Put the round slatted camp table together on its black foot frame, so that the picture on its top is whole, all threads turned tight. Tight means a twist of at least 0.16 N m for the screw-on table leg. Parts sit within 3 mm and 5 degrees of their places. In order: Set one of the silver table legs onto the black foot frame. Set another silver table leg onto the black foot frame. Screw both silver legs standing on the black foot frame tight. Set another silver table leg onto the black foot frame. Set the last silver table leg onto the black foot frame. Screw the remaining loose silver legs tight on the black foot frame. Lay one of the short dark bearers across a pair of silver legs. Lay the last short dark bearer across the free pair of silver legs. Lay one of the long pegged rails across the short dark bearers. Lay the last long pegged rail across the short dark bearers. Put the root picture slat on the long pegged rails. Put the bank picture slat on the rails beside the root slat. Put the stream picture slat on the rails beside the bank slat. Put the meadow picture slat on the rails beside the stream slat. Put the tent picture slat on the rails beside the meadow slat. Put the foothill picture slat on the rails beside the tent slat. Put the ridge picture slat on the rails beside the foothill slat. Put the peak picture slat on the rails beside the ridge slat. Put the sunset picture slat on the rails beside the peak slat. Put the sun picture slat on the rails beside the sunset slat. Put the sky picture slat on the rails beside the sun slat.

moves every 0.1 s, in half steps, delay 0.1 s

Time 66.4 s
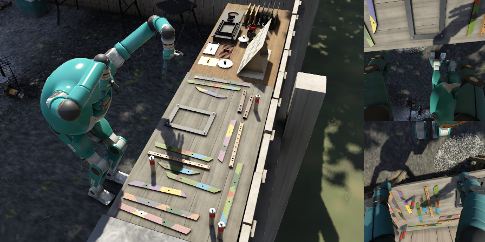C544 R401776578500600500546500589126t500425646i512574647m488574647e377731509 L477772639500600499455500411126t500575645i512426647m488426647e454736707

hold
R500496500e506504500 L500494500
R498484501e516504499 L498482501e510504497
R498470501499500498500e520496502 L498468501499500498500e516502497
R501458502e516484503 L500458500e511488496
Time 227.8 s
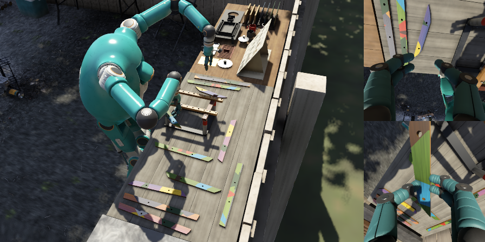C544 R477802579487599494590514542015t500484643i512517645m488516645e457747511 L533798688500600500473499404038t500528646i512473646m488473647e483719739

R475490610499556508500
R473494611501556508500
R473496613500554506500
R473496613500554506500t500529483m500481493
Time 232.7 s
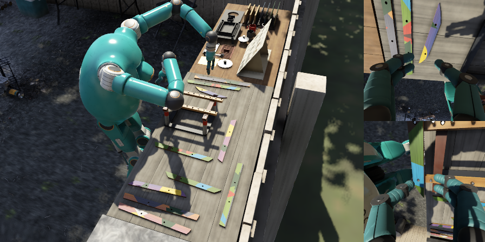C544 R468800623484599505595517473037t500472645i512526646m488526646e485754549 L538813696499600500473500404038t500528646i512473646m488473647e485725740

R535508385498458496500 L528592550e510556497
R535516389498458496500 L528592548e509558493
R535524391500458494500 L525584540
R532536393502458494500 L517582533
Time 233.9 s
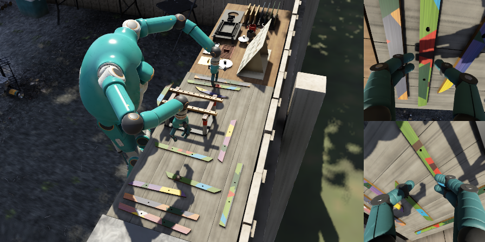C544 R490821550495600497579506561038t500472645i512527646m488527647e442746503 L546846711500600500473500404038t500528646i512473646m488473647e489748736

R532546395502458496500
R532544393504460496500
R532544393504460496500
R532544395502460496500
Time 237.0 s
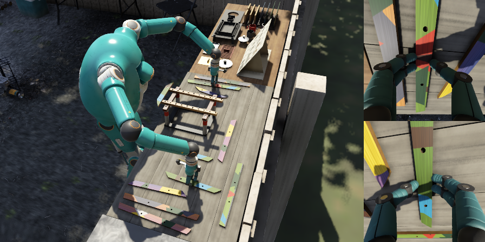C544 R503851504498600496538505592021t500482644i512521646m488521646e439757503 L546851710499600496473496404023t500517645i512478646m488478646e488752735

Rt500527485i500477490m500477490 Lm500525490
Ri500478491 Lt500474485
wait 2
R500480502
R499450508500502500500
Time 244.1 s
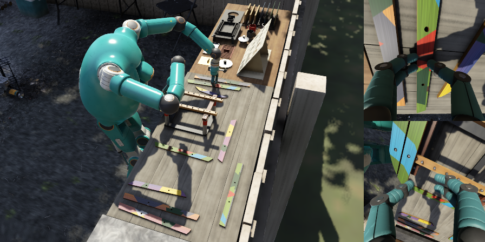C544 R480800607485599499597515517038t500472645i512527647m488527647e480749537 L546850710499600495473495404016t500513643i512481645m488480646e488752735

R524542398503434490500
R521562406503440492500
R519576414504446494500
R520582420504448494500e438510447
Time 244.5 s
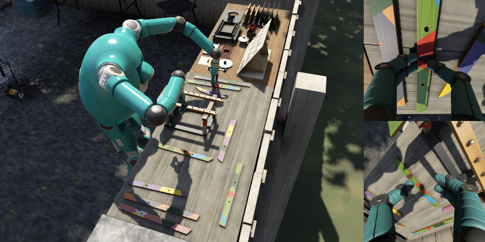C544 R485811585493600496580508560038t500472645i512527647m488527647e466750519 L546850710499600495473495404016t500513643i512481645m488480646e488752735

R520582420506448494500e438506453 Lt500473484i500523491m500523491
R520582418506450494500e441506459
R518584420506452494500
R516582428504462496500
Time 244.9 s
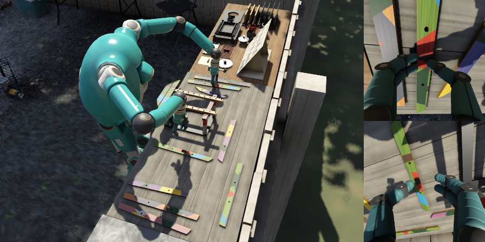C544 R489829567498600498552502586038t500472645i512527647m488527647e452752509 L546850710499600495473495404016t500513643i512480646m488480646e488752735

R515578441502474498500
R511564463502486498500
R505550484
R502528496
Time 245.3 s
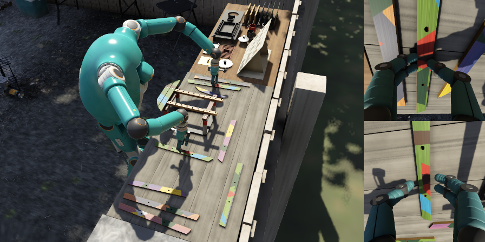C544 R492844556500600500537500593038t500471645i512527647m488527647e446756506 L546850710499600495473495404016t500513643i512480646m488480646e488752735

hold
hold
hold
hold
R496510502494500502500
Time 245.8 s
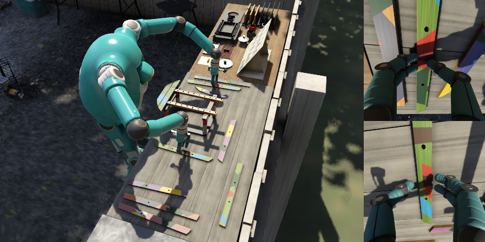C544 R492847556500600500537500593038t500471645i512527647m488527647e446758506 L546850710499600495473495404016t500513643i512481646m488480646e488752735

R494522504490500505500
R496524504
R500520502
hold
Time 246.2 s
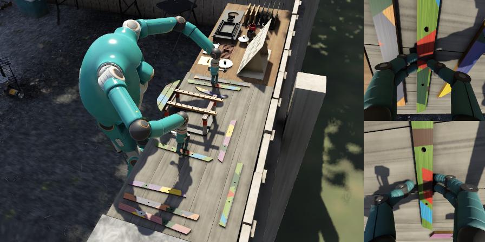C544 R491851556498600496537504593038t500471645i512527647m488527647e448761508 L546850710499600495473495404016t500513643i512481646m488480646e488752735

R500504502
hold
R500502500m500501500
Rt500503500i500497500m500497500
Rt500504500i500496500m500496500
Ri500496500
Rt500504500i500496500m500496500
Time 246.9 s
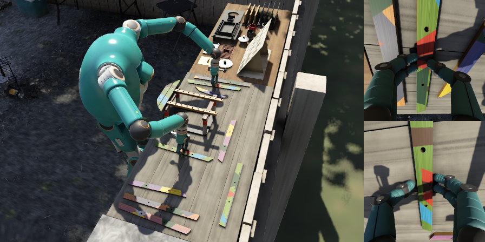C544 R491851557498600496537504593034t500474645i512525646m488525646e448761508 L546850710499600495473495404016t500513643i512480646m488480646e488752735

Rt500504500i500496500m500496500
Rt500504500i500496500m500496500
Rt500499500i500499500m500496500
Rt500511497i500492498m500492498
Rt500523490i500483494m500483494
Rt500532483i500476489m500476489
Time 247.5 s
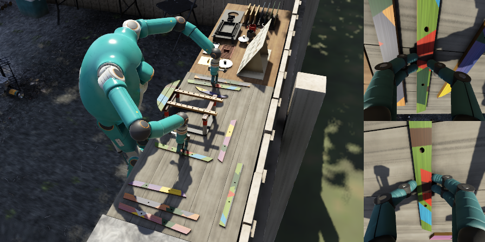C544 R491851557498600496537504593026t500477645i512521646m488521646e448761508 L546850710499600495473495404016t500513643i512480646m488480646e488752735

Rt500530484
Rt500526487i500477491m500477491
Ri500479492m500479492
Rt500526486
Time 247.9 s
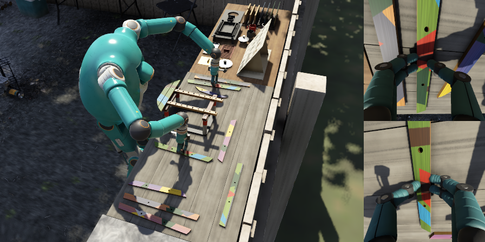C544 R491851557498600496537504593015t500484643i512516645m488516645e448761508 L546850710499600495473495404016t500513643i512481646m488480646e488752735

hold
R500502498
R500478500
R500446502
R501412512t500528484i500481492m500481492
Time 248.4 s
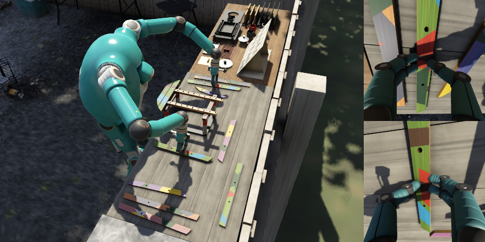C544 R491847557498600496537504593015t500483643i512516644m488516645e448760508 L546850710499600495473495404016t500513643i512480646m488480646e488752735

R498394520500502500500
R496386530498510502500e512444499
R497384536496520502500
R497384540496526502500
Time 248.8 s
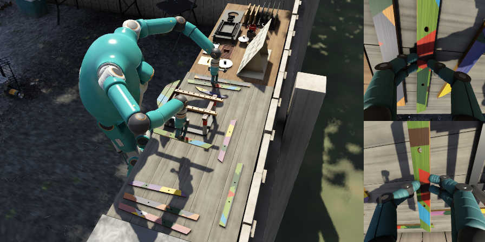C544 R490824562498600495542505591015t500483643i512516644m488516645e448749506 L546850710499600495473495404016t500513643i512481646m488480646e488752735

R496388546498530504500
R493412567496544506500
R491444589494558506500
R491472609495570508500e586506573
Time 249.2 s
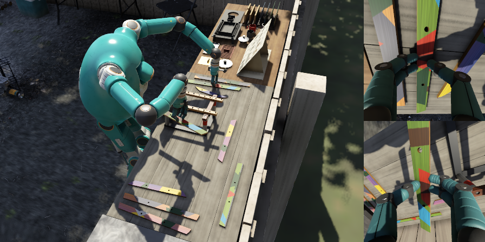C544 R488802574494600493566509575015t500483643i512516644m488516645e457742511 L546850710499600496473495404016t500513643i512480646m488480646e488752735

R490490621495578510500e587512585
R488498621495582510500
R486500622497582510500i500482493m500482493
R488498621499582510500
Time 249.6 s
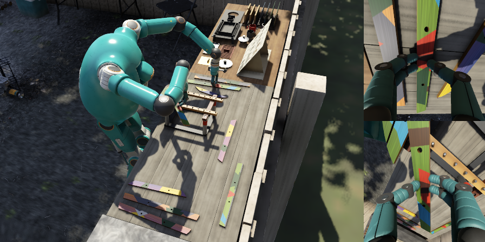C544 R486799601484599496595517525015t500483643i512516644m488516645e475744529 L546850710499600495473495404016t500513643i512481646m488480646e488752735

R487498619501580510500
R489506611503566508500
R490514595502548506500
R494530557502528502500
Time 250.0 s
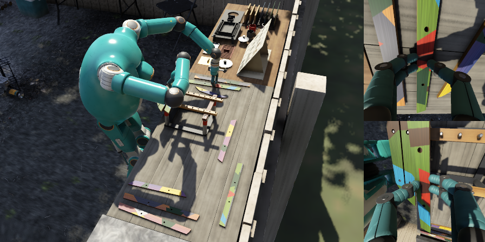C544 R483800626478597507594523474015t500483643i512516645m488516645e485748548 L546850710499600495473495404016t500513643i512481646m488480646e488752735

R499542518
R500530500t500529483
hold
R502502500
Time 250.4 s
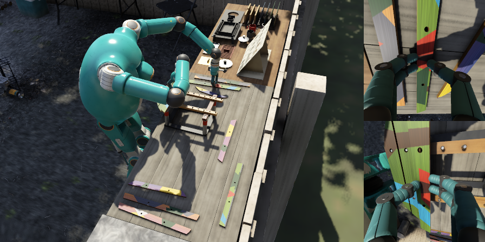C544 R482806631478597509591524466015t500484643i512516645m488516645e486752553 L546850710499600495473495404016t500513643i512480646m488480646e488752735

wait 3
R500502500
R500506500
R502510502498500498500
R502512502
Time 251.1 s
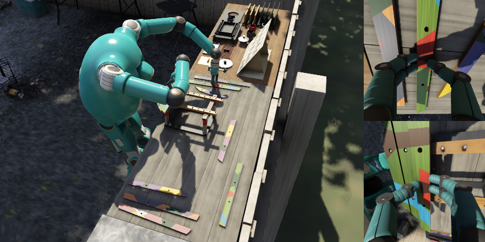C544 R482807631478597509591524466015t500484643i512516645m488516645e486753552 L546850710499600495473495404016t500513643i512481646m488480646e488752735

R502512500
R500512500
R500510500
R502510500
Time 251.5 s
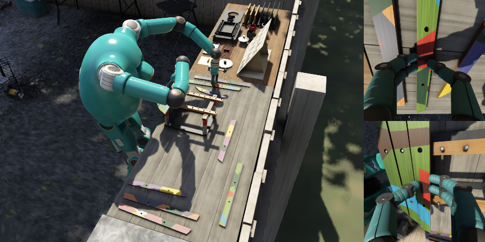C544 R482810631479597508591523466015t500484643i512516645m488516645e486754553 L546850710499600495473495404016t500513643i512480646m488480646e488752735

R502508500
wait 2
Rt500523488i500486496m500486496
Rt500508497i500495499m500495499
R502500500t500499500i500501500m500501500 Lt500472483
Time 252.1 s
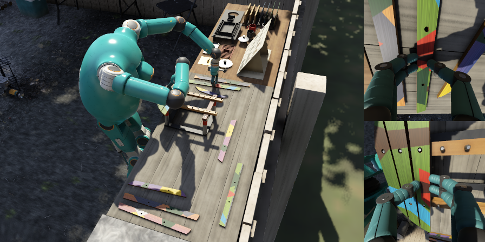C544 R482811631479597508591523466016t500484643i512516645m488516645e486755553 L546850710499600495473495404016t500513643i512481646m488480646e488752735

Rt500498500i500502500m500502500
Rt500498500
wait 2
Rt500499500
R502486498t500492501i500506500m500506500 L496496498
R504460496t500489502i500508501m500508501 L496472498
